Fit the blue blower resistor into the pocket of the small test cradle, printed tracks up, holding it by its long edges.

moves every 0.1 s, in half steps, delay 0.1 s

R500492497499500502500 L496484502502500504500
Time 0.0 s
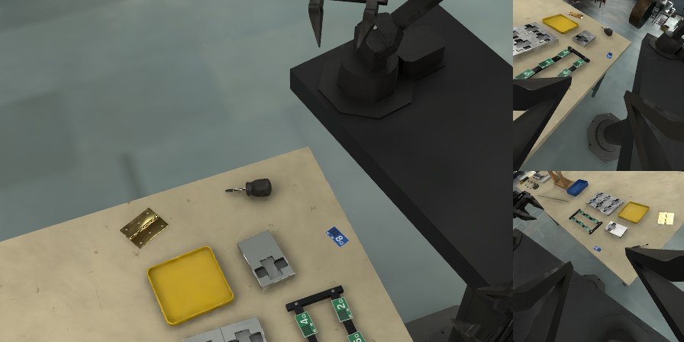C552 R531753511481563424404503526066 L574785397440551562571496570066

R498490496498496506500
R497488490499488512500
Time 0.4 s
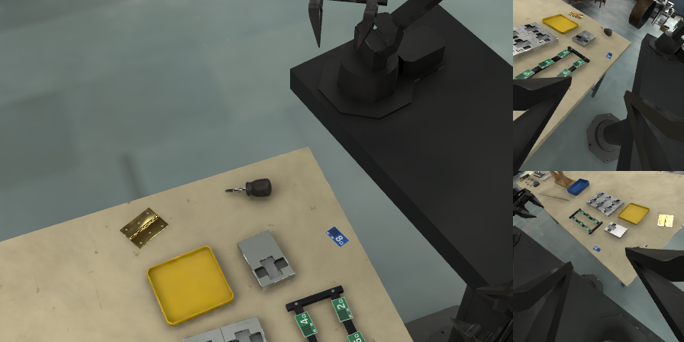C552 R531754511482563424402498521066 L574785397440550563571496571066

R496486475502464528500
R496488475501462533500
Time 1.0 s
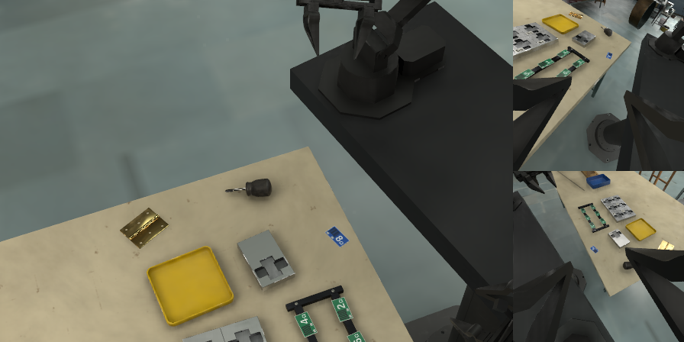C552 R529755506491563423404474490066 L574785397440550563571496571066

R497498473498460533500
R500502473500460532500
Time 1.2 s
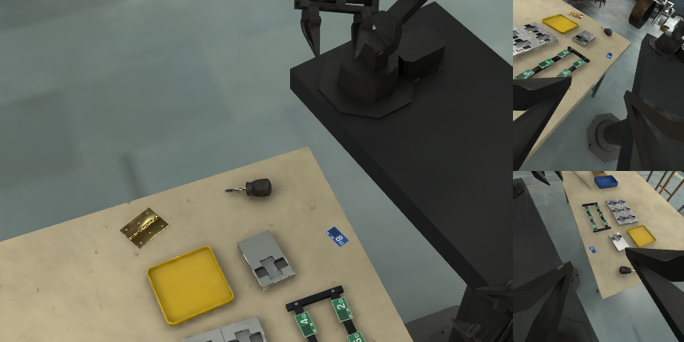C552 R529755504493563422409465479066 L574785397440550563571496571066

R500506473499462529500
R501510471499462529500
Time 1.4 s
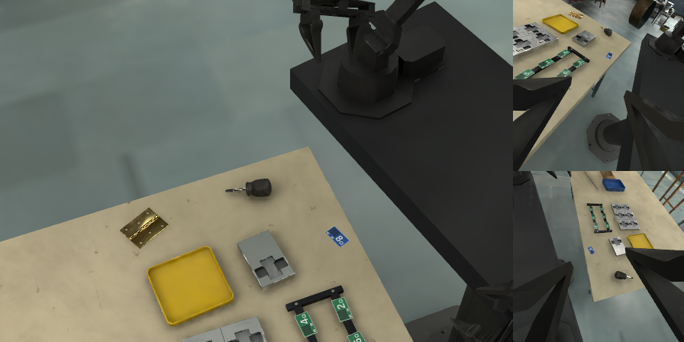C552 R529756502496563422415457469066 L574785397440550563571496571066

R501512471498462530500
R501514471498462530500
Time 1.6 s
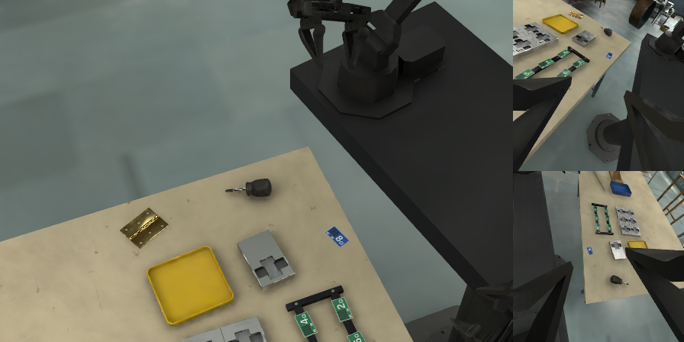C552 R529757500499563422423450461066 L574785397440550563571496571066

R503514472498462530500
R501512474497464532500
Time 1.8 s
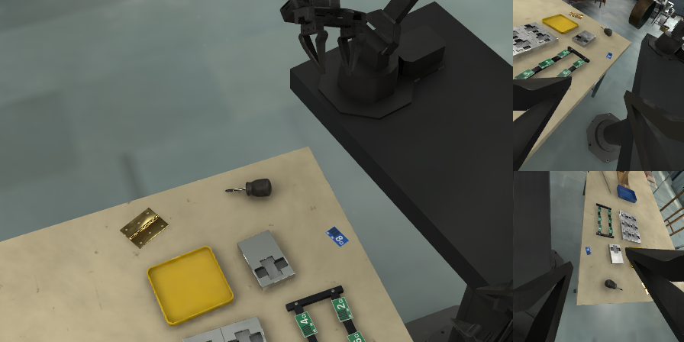C552 R529759498502563422432444453066 L574785397440550563571496571066

R501512471497462532500
R501512471497462532500
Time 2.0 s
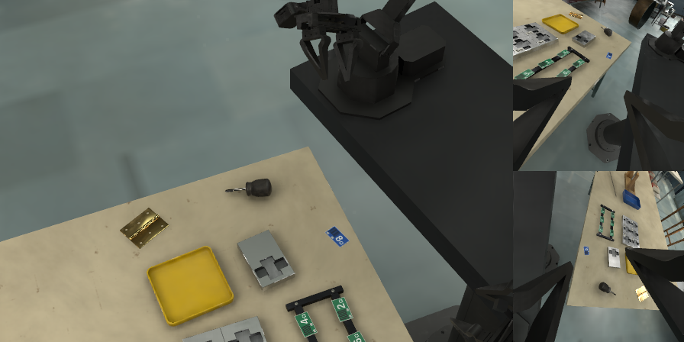C552 R529760497504563423443438446066 L574785397440550563571496571066

R501512471495462531500
R503512472495464531500
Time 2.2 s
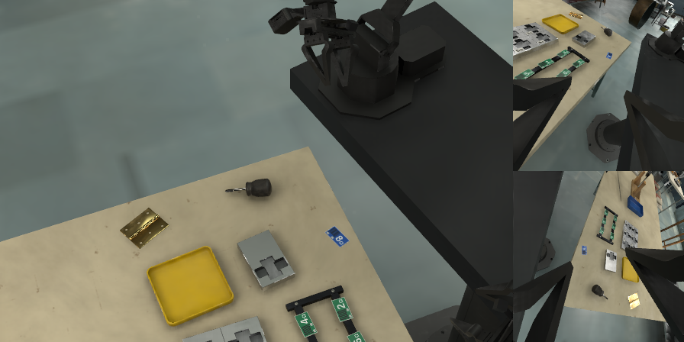C552 R529762494507564423455433441066 L574785397440550563571496571066

R503514472494464533500
R504516471494462533500
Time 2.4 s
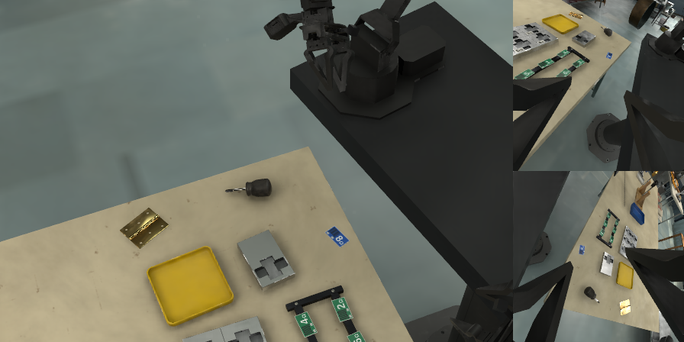C552 R529763493509563423467429438066 L574785397440550563571496571066

R504518471494462533500
R502520470494462533500
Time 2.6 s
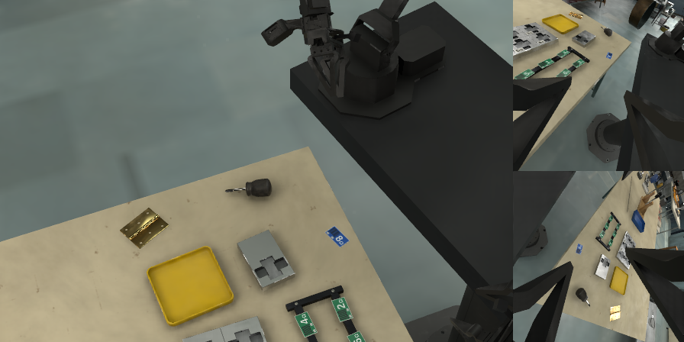C552 R529765491511564424482426435066 L574785397440550563571496571066

R502520470492464531500
R503520472494464530500
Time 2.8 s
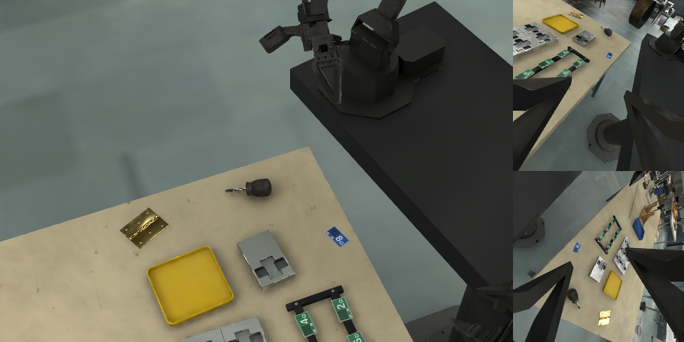C552 R529767488513564424496424435066 L574785397440550563571496571066

R503520472494464530500
R503522472492464531500
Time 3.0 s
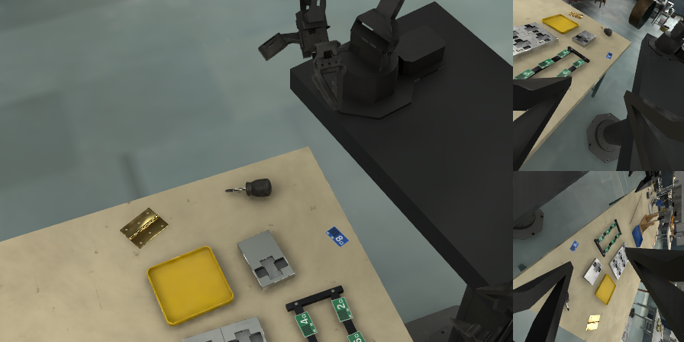C552 R529769487515564425509423436066 L574785397440550563571496571066

R504524471492464531500
R503524472491464530500
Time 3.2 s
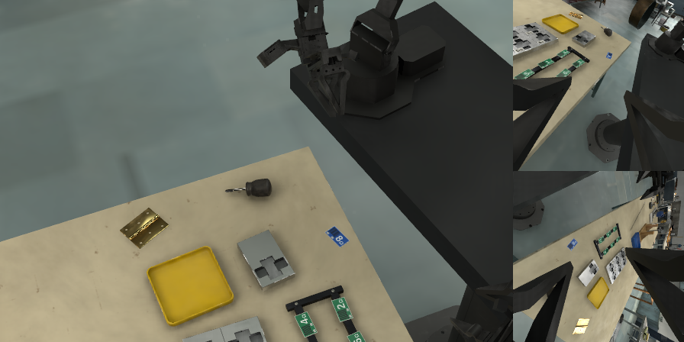C552 R529772484518565426526424440066 L574785397440550563571496571066

R503526472491462530500
R504528473491464530500
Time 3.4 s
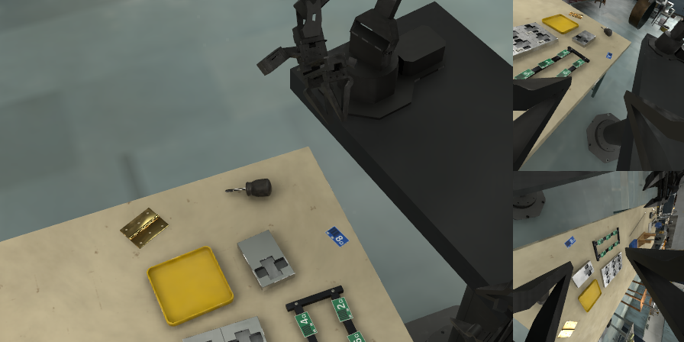C552 R529774483519565426536425444066 L574785397440550563571496571066

R505530472491464530500
R508530471491464530500
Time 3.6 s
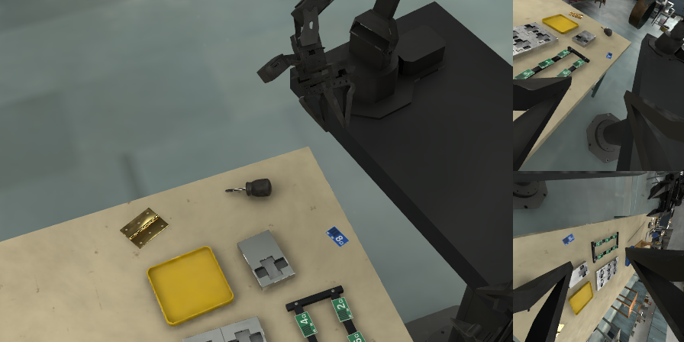C552 R529777481521565427548428450066 L574785397440550563571496571066

R508532471491464530500
R507532473491464530500
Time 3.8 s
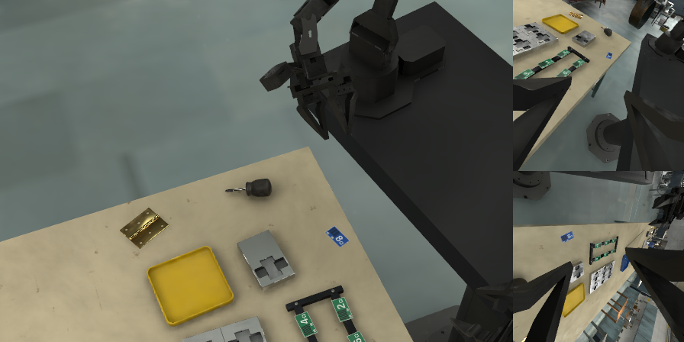C552 R530780479523565428559432457066 L574785397440550563571496571066

R506534475491464530500
R507534476491462530500
